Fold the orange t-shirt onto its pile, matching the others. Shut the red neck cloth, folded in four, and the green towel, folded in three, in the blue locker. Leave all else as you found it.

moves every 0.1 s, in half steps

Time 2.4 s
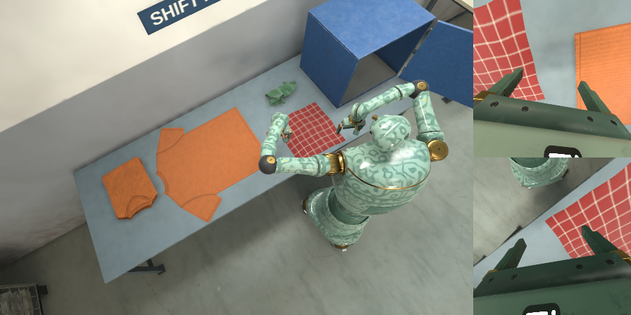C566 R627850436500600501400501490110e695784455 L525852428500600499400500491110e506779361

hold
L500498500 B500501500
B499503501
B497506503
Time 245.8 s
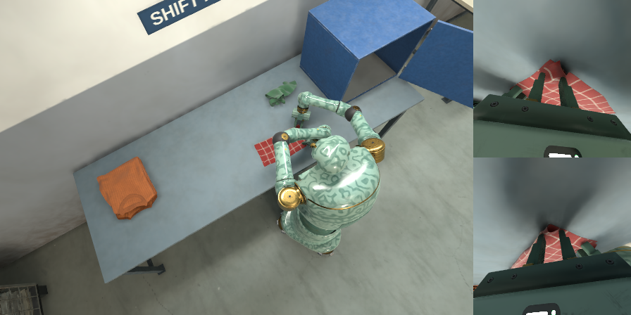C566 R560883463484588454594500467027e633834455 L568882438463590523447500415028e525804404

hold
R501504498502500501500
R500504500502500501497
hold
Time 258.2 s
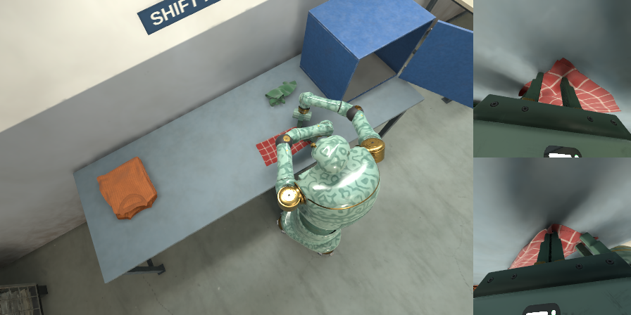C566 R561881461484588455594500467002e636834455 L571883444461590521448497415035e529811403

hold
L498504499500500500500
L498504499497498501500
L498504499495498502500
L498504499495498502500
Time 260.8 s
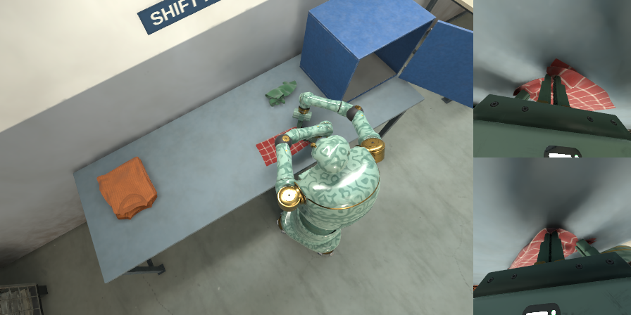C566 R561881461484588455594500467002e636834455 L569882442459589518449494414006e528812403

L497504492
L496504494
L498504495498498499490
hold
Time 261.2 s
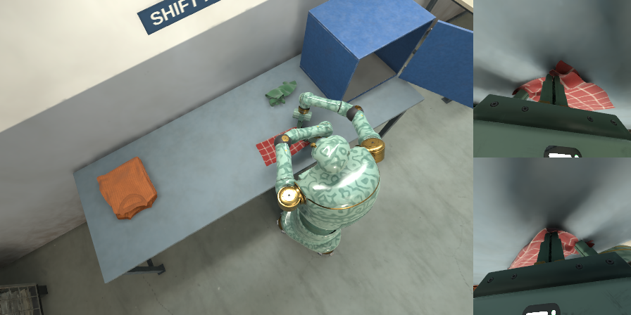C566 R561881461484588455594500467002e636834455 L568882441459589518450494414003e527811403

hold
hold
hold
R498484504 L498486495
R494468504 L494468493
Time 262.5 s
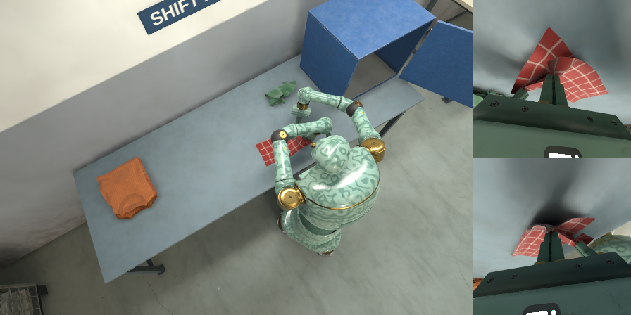C566 R558868460484588455594500467002e634826458 L565868439459589518449494414002e523798403

hold
hold
R503506503 L504508495
R505514504 L508518497
R509526509 L512528499
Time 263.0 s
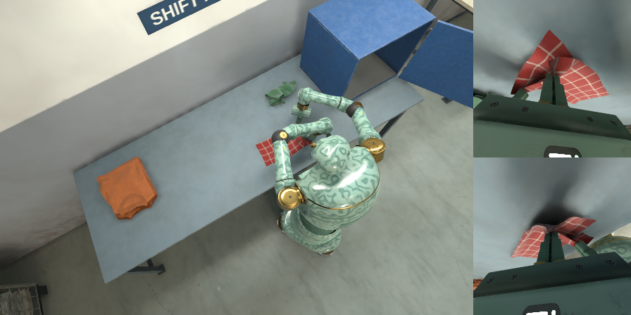C566 R558869460484588455594500467002e634827457 L565870440459589517450494414002e524799404

R510538511 L515536500
R513546510 L515540500
R511546509 L513538499498500499510
R509536509 L510526498498500499505
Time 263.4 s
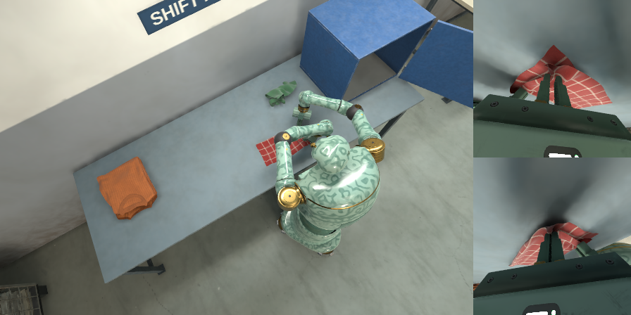C566 R561880462484588455594500467002e635832456 L568879440459590517450493414011e527805404

R505524504 L506516501500500500508
R502510501 L505506504
L503502503501500498511
R500500500 L501498503502502496500
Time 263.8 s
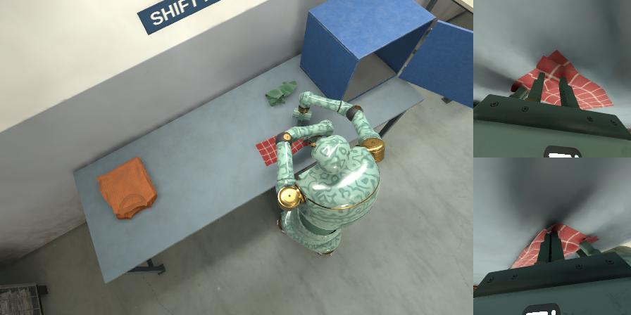C566 R561882462484588455594500467002e635834455 L569880441459590517450494414030e529807404

L498498499504502495510
R499500502 L495496496506504496500
R499498502 L492494494506504496505
R497498501 L492496494
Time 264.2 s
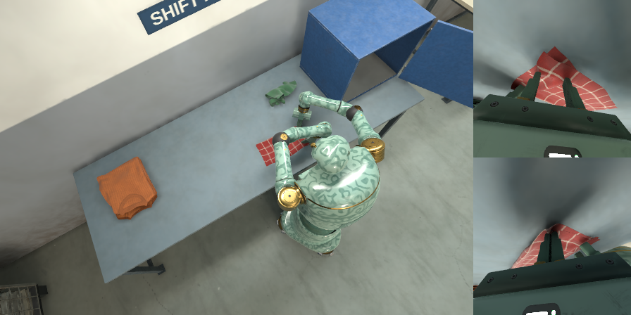C566 R561882463484588455594500467002e635834455 L568880441463590522447498415045e525806404

L494496495503502497500
hold
hold
L501500498
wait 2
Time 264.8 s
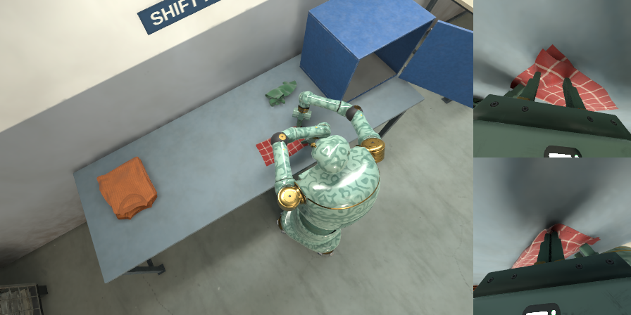C566 R561882463484588455594500467002e635834455 L567879440464590523446500416045e523805404

L499508497
L497516497
L496518498
L498516499
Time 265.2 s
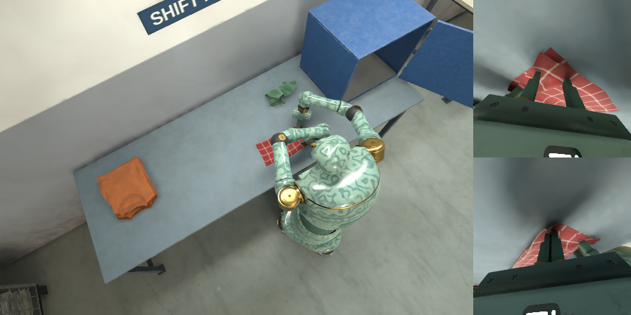C566 R561882463484588455594500467002e635834455 L567882440463590523446500416045e523807404

L501512498
R500500500 L499510497
hold
L501508498
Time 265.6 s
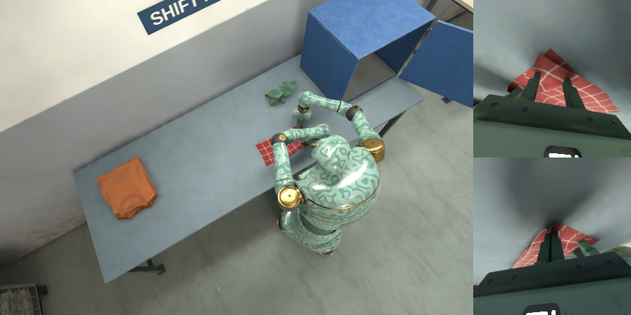C566 R561882463484588455594500467002e635834455 L567882440463590523446500416044e523807404

L501506498
hold
L501504498500500500500
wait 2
L501504498498500499495
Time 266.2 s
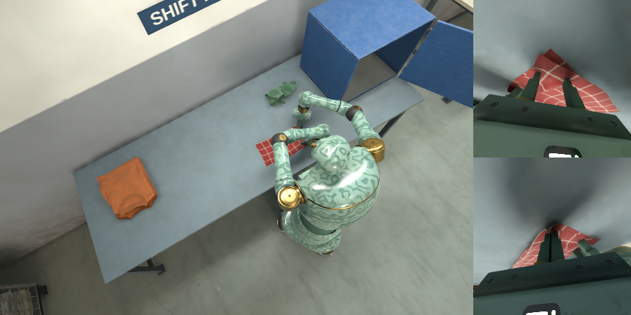C566 R561882463484588455594500467002e635834455 L567882440463590524446500416045e523807404

L500506500
hold
hold
L500506500500498500496
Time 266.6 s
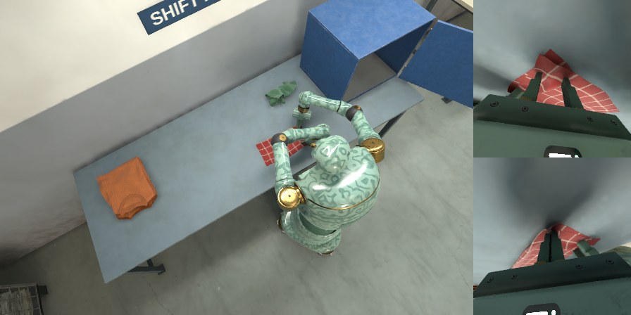C566 R561882463484588455594500467002e635834455 L567882440463590523446500416040e523807404

hold
hold
hold
L500506500500500500495
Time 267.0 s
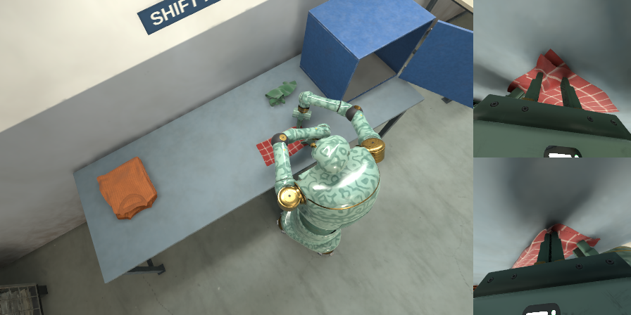C566 R561882463484588455594500467002e635834455 L567882440463590523447500415031e523807404

L502506501
L502506501498500499497
L500504500498500499490
L500506500500500500497
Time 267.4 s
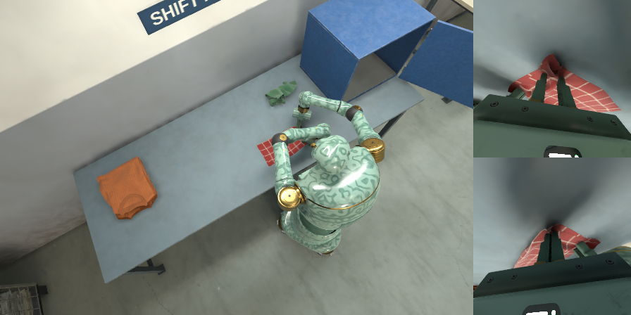C566 R561882463484588455594500467002e635834455 L567882440463590523447499415022e524807404

L500506500500500500505
hold
hold
L501506498500500500496
L502506501
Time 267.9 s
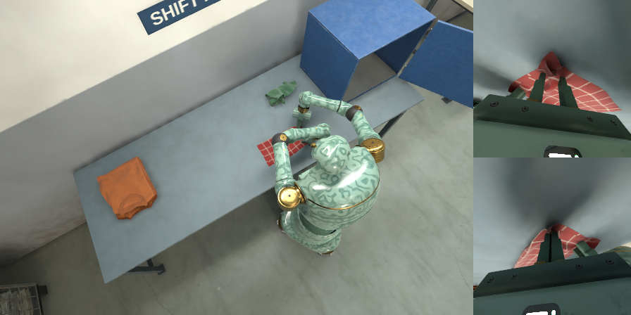C566 R561882463484588455594500467002e635834455 L567882441462590523447500415026e524807404

hold
hold
L501506498499500497495
L500506500
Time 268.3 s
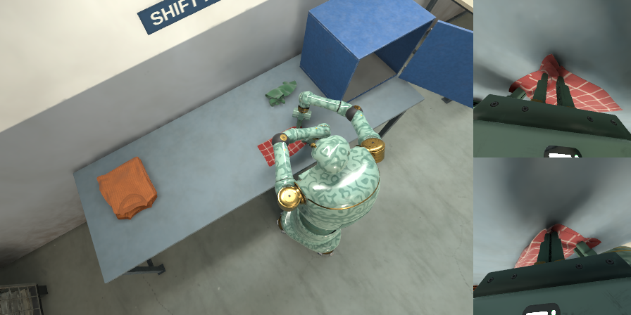C566 R561882463484588455594500467002e635834455 L567882441463590523447500415018e524807404

hold
hold
L502506501500500500495
hold
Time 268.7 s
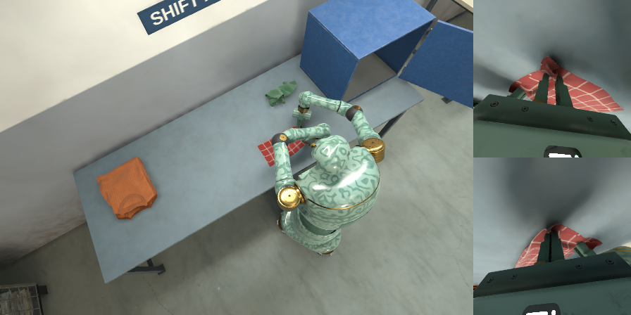C566 R561882463484588455594500467002e635834455 L567882441463590523447500415014e524808404

hold
hold
L502506501498500499495
hold
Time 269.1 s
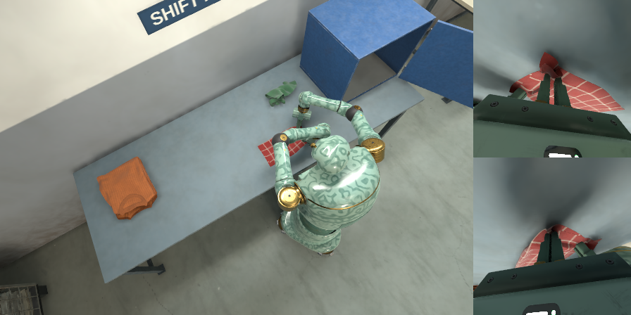C566 R561882463484588455594500467002e635834455 L567882441463590523447499415009e524808404

L502504501
hold
L502506501501500498497
hold
L501506498500500500503
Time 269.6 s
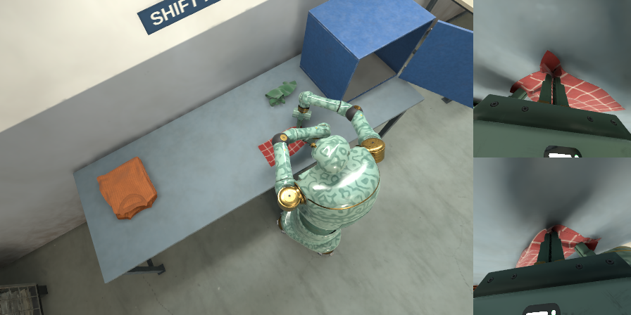C566 R561882463484588455594500467002e635834455 L567882441463590523447500416004e524808404

hold
L502504501500500500495
L502506501
hold
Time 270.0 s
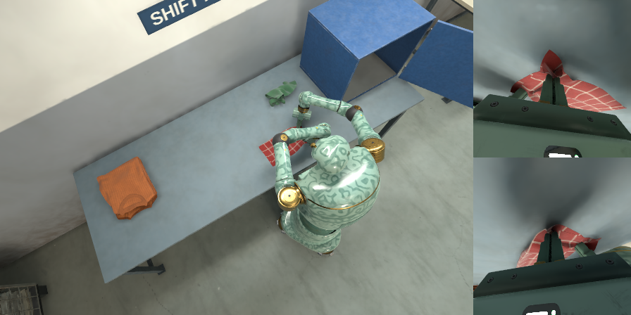C566 R561882463484588455594500467002e635834455 L568882442462590523446500416002e525808404

hold
L500506500499500497500
hold
hold
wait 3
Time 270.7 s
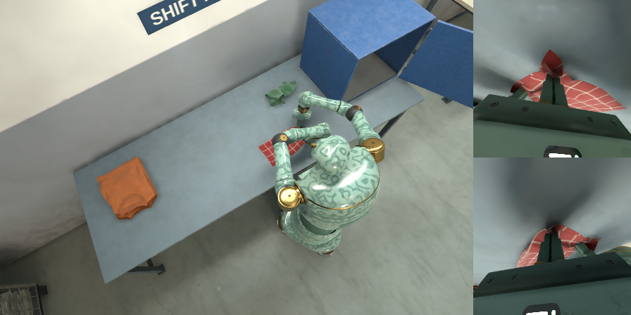C566 R561882463484588455594500467002e635834455 L568882442463590523446500416002e525808404

R498490499 L499494497
R496478498 L497480497
R495466496 L495464498
R494458495 L494456495
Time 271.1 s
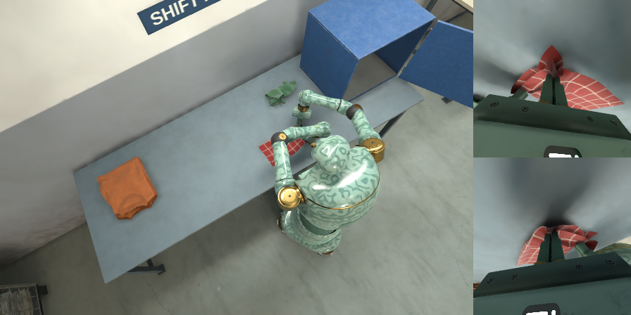C566 R560878463484588455594500467002e635832456 L567879441463590523446500416002e523805404

R492456494 L492452494
R490456493 L490454493
R491460491 L490462493
R494468495 L492470494
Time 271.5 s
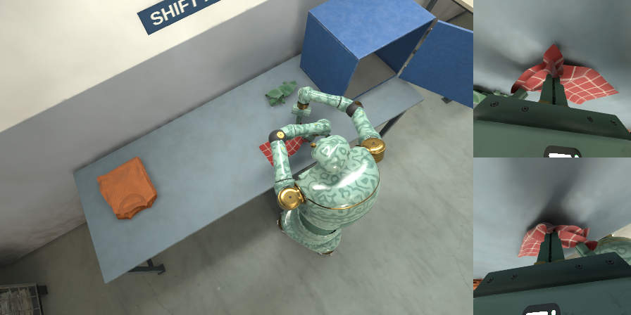C566 R558869461484588456594500467002e634827458 L565869440463590523446500416002e520797403

R497482497 L495482496
hold
hold
hold
hold
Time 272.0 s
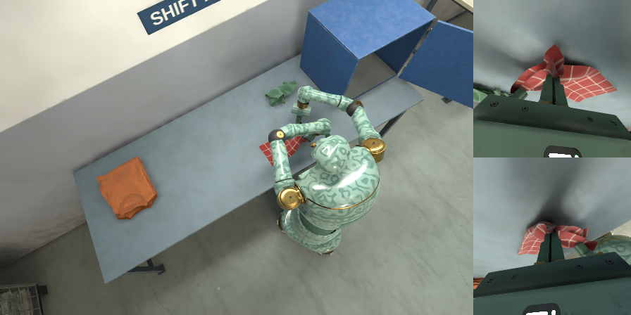C566 R558866461484588455594500467002e633825458 L564867440463590523447500415002e520796403

R493484497500502500500 L493484497499504502500
R487468494499506502500 L484466493499506502500
R481450489498510504500 L475448487499510502500e471464491
R479440488498512504500 L470438484500512504500e462462487
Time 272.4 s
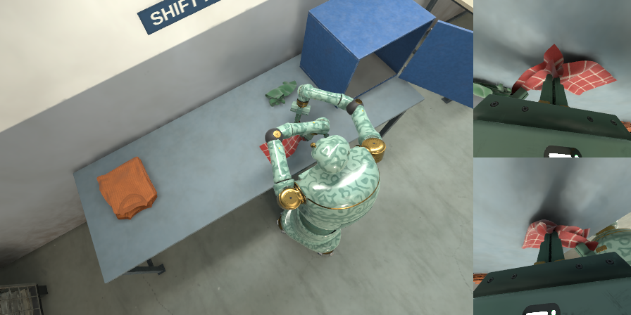C566 R554859460480587456592501462002e633823459 L560859438463590525442499419002e516791402

R476438489498512504500 L466436483498512505500
R476438489498512504500 L467438485498512505500
R481448489498510504500 L473446488498510504500
R486460492498508504500 L481458489498506504500
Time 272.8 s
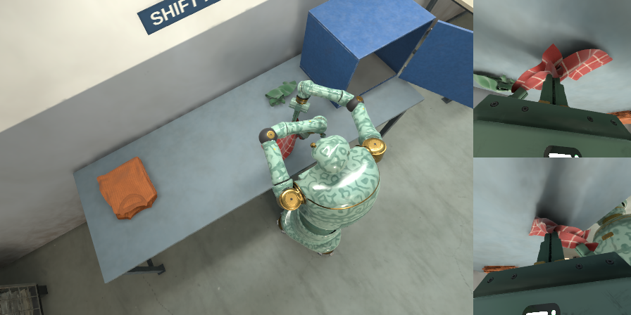C566 R550847458475587457589503454002e632817460 L554847435463589527435496424002e508782398

R491478496 L490476493498504504500
hold
L499500497500500500500
L501500498
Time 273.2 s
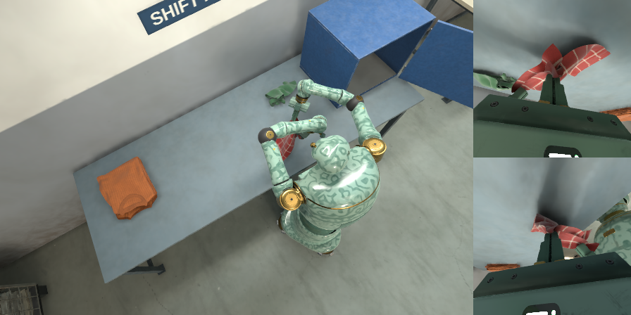C566 R549845458473586457588504453002e631815460 L553845435462589527435495425002e507780397

hold
hold
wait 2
R497488497500504500500 L493488497500504500500
R492474494499510502500 L484474493501510503500e485468484
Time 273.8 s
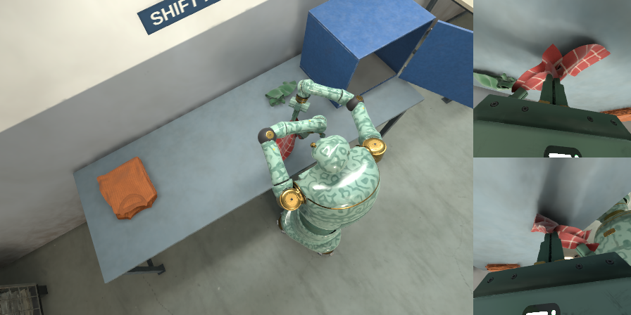C566 R549845457473586457588504452002e631815460 L553845435463589528434495425002e506779397

R485454489501516503500 L471456487500516504500
R483440484500520504500 L464440482500520504500
R481434483499524506500 L458434481500522504500
R480430482499526506500 L455430482499526506500
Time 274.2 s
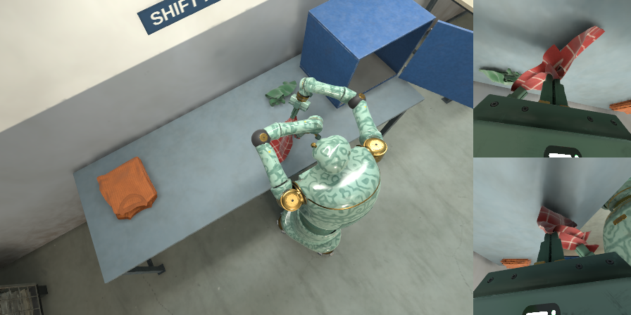C566 R545833455464585462580506440002e632809461 L545833431464587533424494435002e498771390

R480432480499528506500 L458432481499526506500
R483436479499528506500 L460436482499526506500e448486459
R487444481499526506500 L464444484499526508500e452498465
R489450482498526505500 L467450485499526508500e458500468
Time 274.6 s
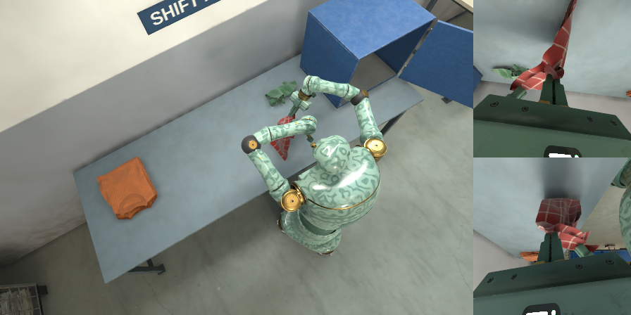C566 R542821451455584469567509427001e633803461 L538821428468586539414490450002e486768381

R491454481499528506500 L471454487501528507500e460500467
R496458480500530504500 L475458487502528505500
R496462480501530503500 L477464487502530505500
R497466481503528503500 L479466488503530503500
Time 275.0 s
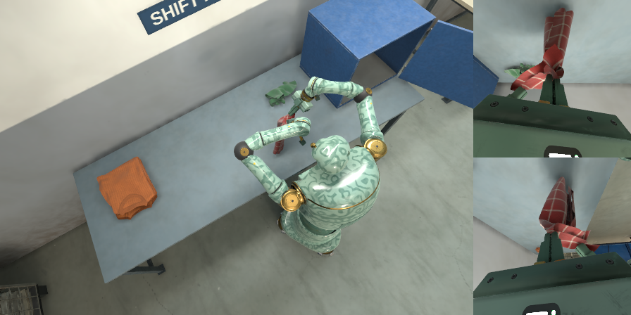C566 R540811447445582481547511413001e636797461 L531811425474584547405486472002e478769374

R498466479503530503500 L479466488503530503500
R499466478501530503500 L482466487503530503500
R503468475501530503500 L483466490502530505500
R504470476503530503500 L483470490502528505500
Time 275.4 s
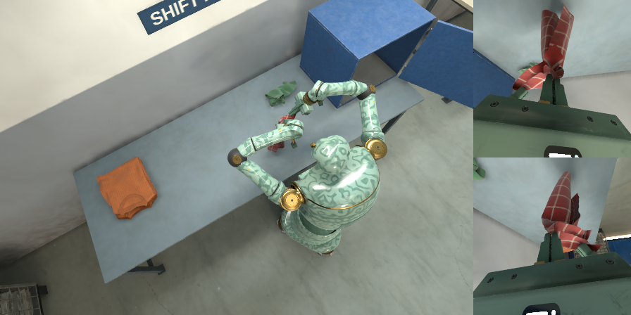C566 R540805443441581493529513405001e637789460 L528805423482583553402485491002e470773368

R506472476503530503500 L484472491503528503500e471532482
R508476473501528503500 L487476490501530503500
R509480471501528503500 L489480491501530503500
R511484472503530503500 L491484491503530503500
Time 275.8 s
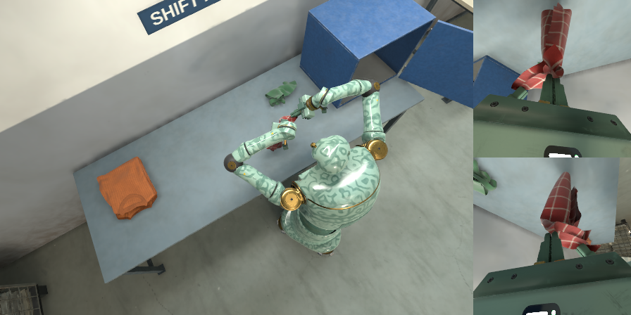C566 R541799438439579508507515401001e638779458 L524799421492582556402482512002e465779364

R512486474503530503500 L494486495503528503500
R513490475502526501500 L497490497503526503500
R513494482500518500500 L499494497501520503500
R509496489500512500500 L499496497501512503500
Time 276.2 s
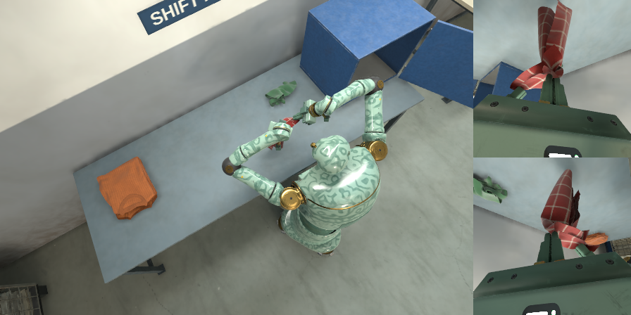C566 R543796432440577522485517403001e638771454 L523797420503581558408479533002e462785363

hold
hold
hold
hold
